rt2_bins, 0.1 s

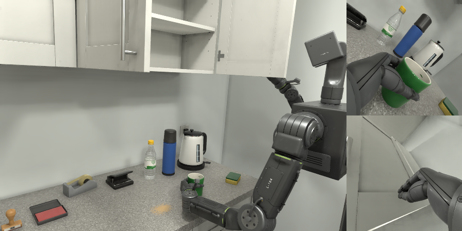R 413 -171 633, 22 95 20, 60 -29 74, 0, tips 12 34 105, 18 42 105, 3 41 105, -10 42 103, -24 44 92. L 523 166 63, 17 -98 -14, -99 -17 0, 72, tips 14 4 105, 17 -81 107, 3 -80 105, -11 -80 102, -23 -79 90. Camera -218 990 599, 73 -65 -18, -66 -75 5

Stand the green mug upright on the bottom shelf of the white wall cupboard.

0 128 128 128 128 128 128 253 128 128 128 128 128 128 128 128 128 128 128 128 128 128 128 128 128 135 128 128 128 75 128 128 128 128 128 128 128 128 128 128 128 128 128 129 128
